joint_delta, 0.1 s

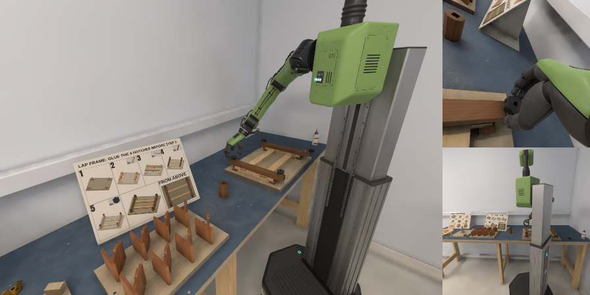R joints -50 63 106 -16 63, 287 -416 89, 5 -1 -100, 100 0 5, 40, tips 15 20 125, 23 74 126, 6 75 125, -10 41 66. Torso joints 876. Base. Camera 693 553 567, -30 -88 -37, -94 33 -3

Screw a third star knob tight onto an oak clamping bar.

R504495508475515501t501500500i500500500m500499500r500500500 B500500500
